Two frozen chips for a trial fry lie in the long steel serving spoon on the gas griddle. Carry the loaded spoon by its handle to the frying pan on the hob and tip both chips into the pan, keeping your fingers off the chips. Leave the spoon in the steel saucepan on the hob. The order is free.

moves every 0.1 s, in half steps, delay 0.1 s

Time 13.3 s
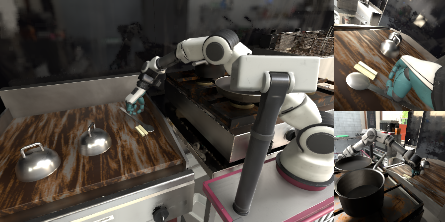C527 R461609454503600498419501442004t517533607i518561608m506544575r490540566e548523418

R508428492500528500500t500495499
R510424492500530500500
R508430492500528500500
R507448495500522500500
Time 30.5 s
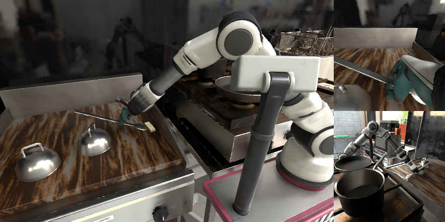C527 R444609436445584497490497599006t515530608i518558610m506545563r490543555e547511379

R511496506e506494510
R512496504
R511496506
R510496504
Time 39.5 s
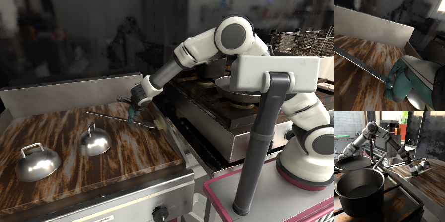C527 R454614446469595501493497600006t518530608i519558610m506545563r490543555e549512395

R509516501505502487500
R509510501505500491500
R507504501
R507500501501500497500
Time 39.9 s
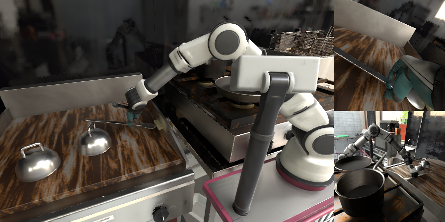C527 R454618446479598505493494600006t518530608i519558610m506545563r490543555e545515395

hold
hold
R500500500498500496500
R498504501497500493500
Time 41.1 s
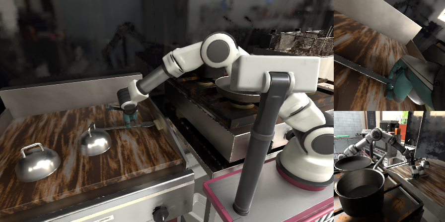C527 R452622446494600501493499600006t516530608i519558610m506545563r490543555e541523399

R499500498498500496500
R499498498
hold
hold
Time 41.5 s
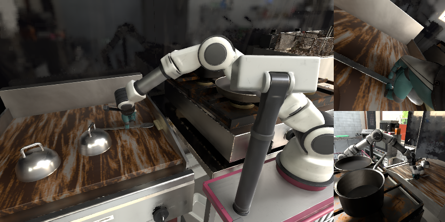C527 R451623446497600500493500600006t516530608i519558609m506545563r490543555e540525400

hold
R502502499i503482488
R502506499
R502496499
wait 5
Rt499508493i503484490
Rt500504498i501493496
R502494499t500499500i500501500
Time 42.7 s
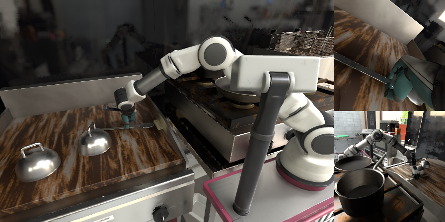C527 R451623446497600500493500600006t515530609i518558610m506545563r490543555e540525400

Rt500497500i500503500
Rt500494501i500505500
R501496497t500490500i499514499m500499504r500498504
R496496495t501495499i499511498m500498507r500499505
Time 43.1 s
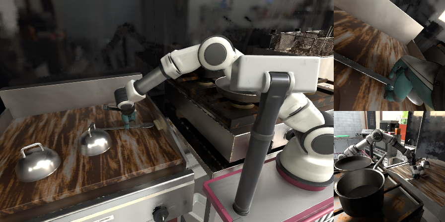C527 R451622446497600500493500600012t515526609i518561610m506545563r490543555e540525400

R490496496t501499497m500498508r500500506
R485496495t501502498i499501499m500500506r500499506
R485498495m500501505r500499505
R490498496r500498504
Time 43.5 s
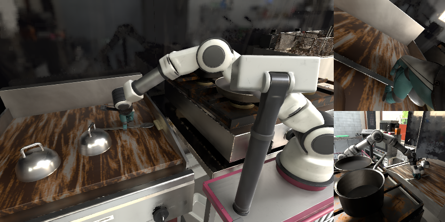C527 R448622445497600500493500600019t516523607i517571608m506543572r490541563e538526400

hold
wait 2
R502498499
R502502499
R502508499
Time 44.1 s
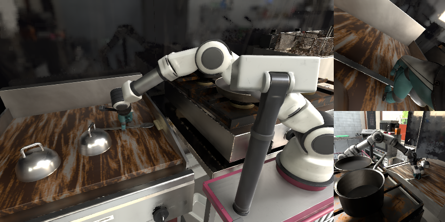C527 R447622445497600500493500600018t516523607i517570608m506544574r490540566e538527400

R504508498
R504508498
R501508497
R502496499
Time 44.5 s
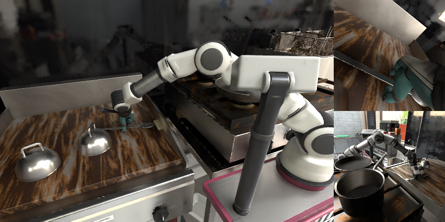C527 R447624445497600500493500600018t516523606i517570607m506544574r490540566e537528400

Rt501501500
hold
R501498497
hold
hold
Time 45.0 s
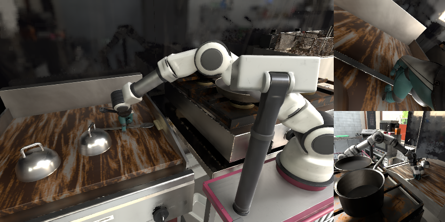C527 R447624445497600500493500600018t517524606i517570607m506544574r490540566e537528400

Rt500503500i500497500
Rt500504500i500495500
Rt500504500
Rt500503500i500495500
Ri500495500
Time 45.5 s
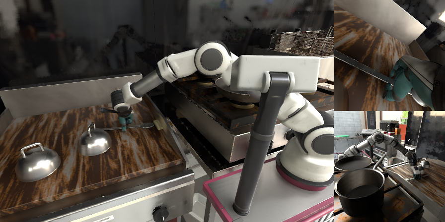C527 R447624445497600500493500600011t517528606i517565607m506544574r490540566e537528400

Rt500502500
Rt500502500i500495500
Rt500499500i500495500
Rt500498500
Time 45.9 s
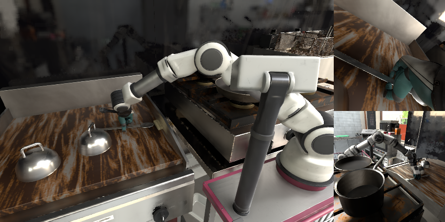C527 R447624445497600500493500600007t517530606i518561608m506544574r490540566e537528400

Rt500502499i500499499
Rt501507498i501497498m500500497r500501498
Rt501510496i501495496r500500497
Rt501508497i501493497m500500497
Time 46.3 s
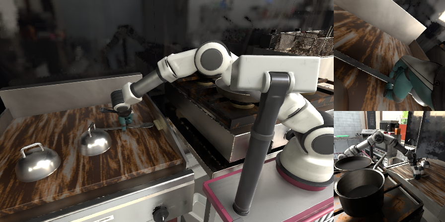C527 R447624445497600500493500600006t517531606i518560608m506544573r490540565e537528400

Rt501508497i502491496m500500497r500500497
Rm500500497r500500497
Rm500500497
Rt500508496m500500497r500501497
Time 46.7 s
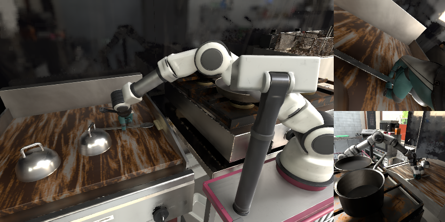C527 R447624445497600500492500600005t518532606i519560608m506544568r490540561e537528400

R502496499
R499494498m500500497r500501497
R497492499
R494486500m500500497r500501498
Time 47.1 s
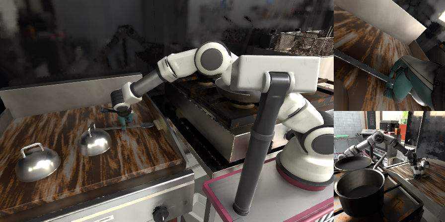C527 R447624445497600500492500600005t518532606i519560608m506544565r490541557e537528400

R493478505501504502500
R494476518500512506500
R494476533502518510500m500501499r500501499
R498480546501522513500
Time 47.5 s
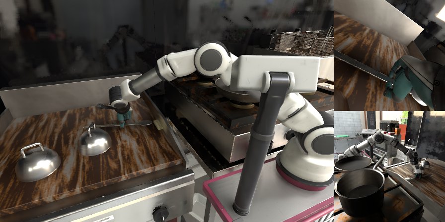C527 R445620448494600500498499600005t518532606i519560608m506544563r490542556e537529400

R499480550502526514500
R503480555502528514500
R501480554502528514500
R501482554502528514500
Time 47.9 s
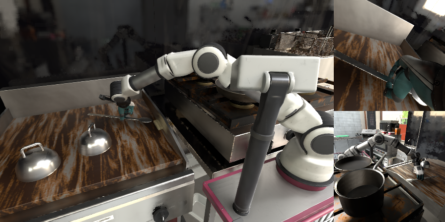C527 R445617459484599503517499599005t518532606i519560608m506545563r490543556e536531403

R501484554502528514500
R502484551502526514500
R505484548503526512500
R511488541502522510500
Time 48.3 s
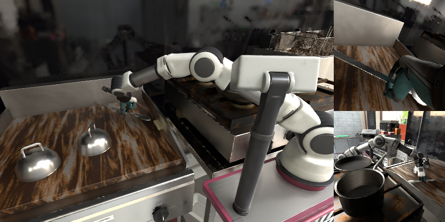C527 R444614472475596509539501592005t518532606i519560608m506545563r490543556e535536408

R518492534501518508500
R523494525502514506500
R526498520502512506500
R521498515502510504500
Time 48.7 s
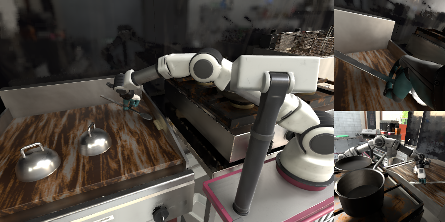C527 R448614478471595513549502587005t518532606i519560608m506545563r490543556e536536409

R515496511
R508496503500504500500
R504496500
hold
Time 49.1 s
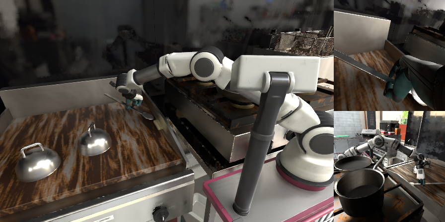C527 R450614480471595515552503585005t518532606i519560608m506545563r490543556e536535410

Rt501507497i501490494
hold
R504496498
R506496498
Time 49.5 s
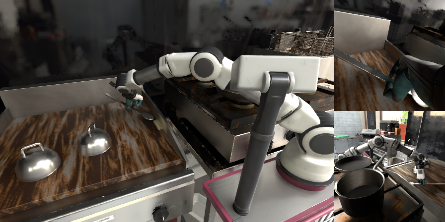C527 R450614480471595515552502585005t519532607i519560608m506545563r490543556e536536410

R509498496501500502500
R514500492
R515500489
R512498488
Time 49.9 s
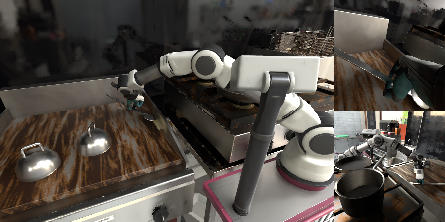C527 R452614479471594515552503585005t519532607i519560608m506545563r490543556e537533409

R511496485
R511496480
R511496474e508482492
R514496470
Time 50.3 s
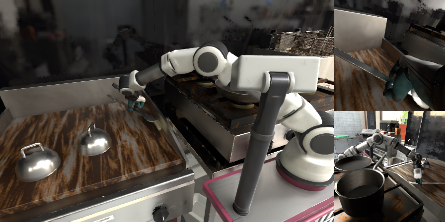C527 R454615475471594515552503585005t519532607i519560608m506545563r490543556e538530407

R516496465
R516496461
R516494461
R517496458
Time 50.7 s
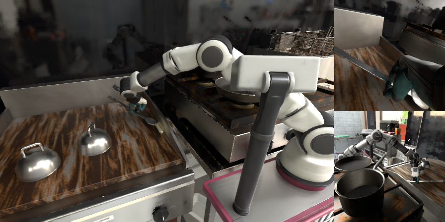C527 R457614468471594515552503585005t519532607i519560608m506545563r490543556e540526403

R518496460
R518496460
R518496460
R519496457
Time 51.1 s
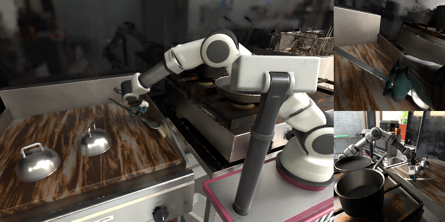C527 R460614460471594515552503586005t519532607i519560608m506545563r490543556e542521398

R518496460
R517494463
R512496471
R509496479
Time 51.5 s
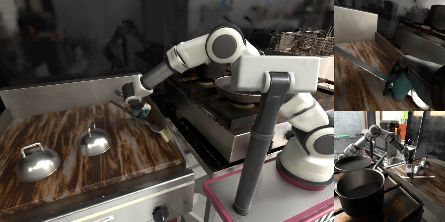C527 R463614451471594515552503586005t519532607i519560608m506545563r490543556e544516393

hold
hold
R501498497
hold
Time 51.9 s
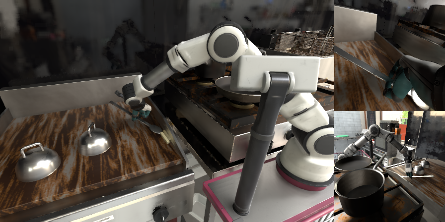C527 R464614450471594515552503585005t519532607i519560608m506545563r490543556e544516392

hold
hold
R507496495
R509496490
R513496484
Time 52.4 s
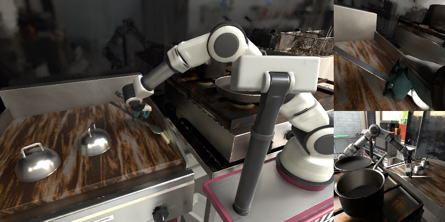C527 R464615450471594515552503585006t519532607i519560608m506545563r490543556e544516392

R515496479
R520496474
R519494473
R519496468
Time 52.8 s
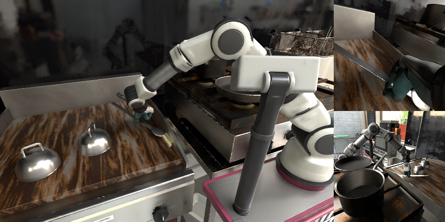C527 R468614444471594515552503585006t519532607i519560608m506545563r490543556e547513389

R519496462e512486486
R519496462t498508496e512486486
R518496460e511486485
R517498458e510488483
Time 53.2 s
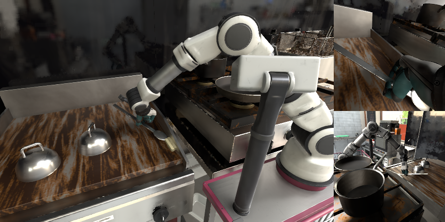C527 R471614438471594515552503585006t519532607i519560608m506545563r490543556e549510386

R517496458e510488483
R520496459
R518496460
R518496460
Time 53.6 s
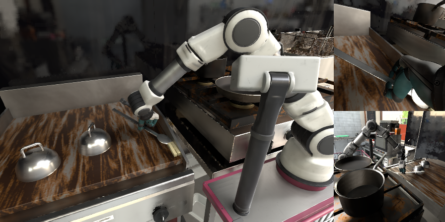C527 R474614429471594515552503586006t518532607i519560608m506545563r490543556e551508382

R515496463
R514498470
R509498481
hold
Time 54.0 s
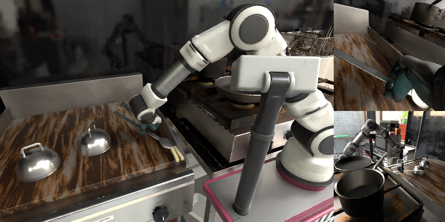C527 R477615422471594515552503585006t518532607i519560608m506545563r490543556e553505378

R503496497
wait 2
R503496497
R504496494
R505496491
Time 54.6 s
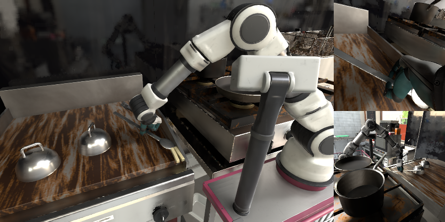C527 R477614421471594515552503585006t518532607i519560608m506545563r490543556e553505378

R506496489
R505496487
R505496487
R506496489e503498503
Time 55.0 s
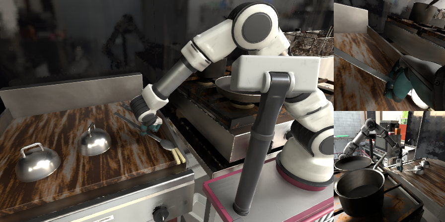C527 R478614420471594515552503585006t518532607i519560608m506545563r490543556e553505377

Re502498510
R502496499
R498496505
R493492509501498502500
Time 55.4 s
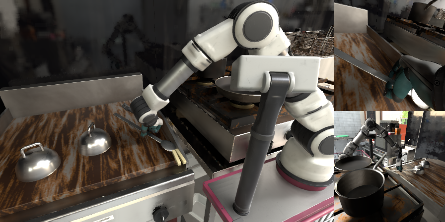C527 R478614418471594515552503585006t518532607i519560608m506545563r490543556e554504378

R490486513
R488476512501498502500
R487470510499496503500
R486462504498494505500
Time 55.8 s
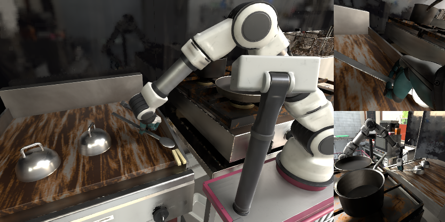C527 R476612421470594515551503586006t517532607i519560608m506545563r490543556e554504379

R487456499496492506500
R488462488498486505500
R490472482499480503500
R493486473498474501500
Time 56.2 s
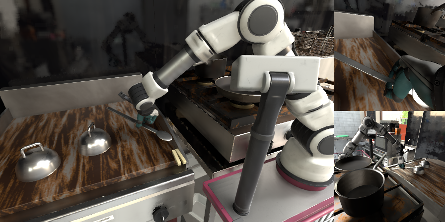C527 R473605421466593511545506589006t517532607i519560608m506545563r490543556e558501380

R494494470497470499500
R496498465499466498500
R496500465501466497500t501508495
R496500465501466497500
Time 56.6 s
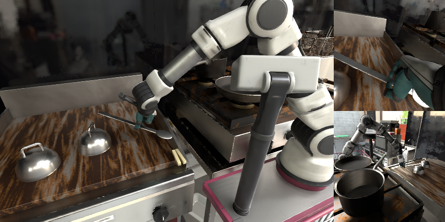C527 R471604415465594502525507596006t517532607i519560608m506545563r490543556e562498380

R495502467499466498500
R495502467499468498500
R497504467498468496500
R498510470500472496500
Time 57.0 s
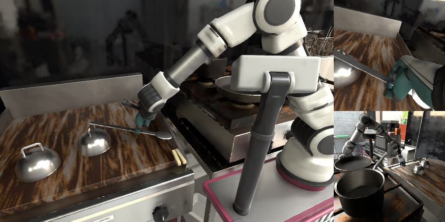C527 R469605406468594493498507600006t518532607i519560608m506545563r490543556e565496379

R501516476501474493500
R504524479501478493500i501491495
R506528482501482491500
R506532484502484490500
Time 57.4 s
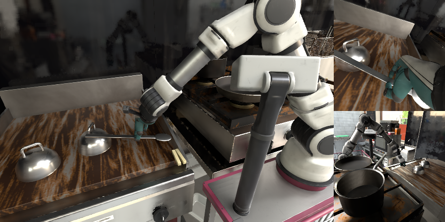C527 R470609402474596489482506598006t518532607i519560608m506545563r490543556e564497380

R507532486502486490500
R507530486503486492500
R505524487503488492500
R504516490502492495500
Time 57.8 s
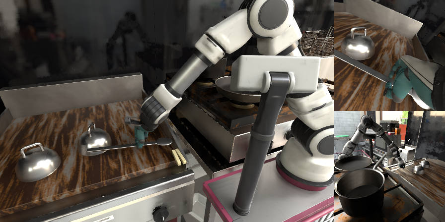C527 R471616399482598488472506596006t518532607i519560608m506545563r490543556e561499379

R504510494501496497500
R503504497499498498500
hold
hold
